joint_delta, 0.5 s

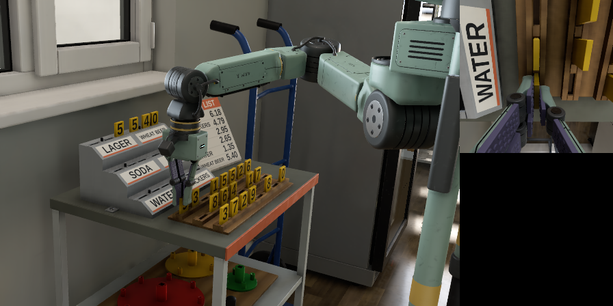R joints 42 100 -93 119 -82 83 -24, 632 130 52, -1 0 -100, -99 -17 1, 5. Torso joints 619. Base. Camera -98 968 485, 57 -77 -28, -80 -60 5

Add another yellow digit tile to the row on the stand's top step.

R503533554477556537480495
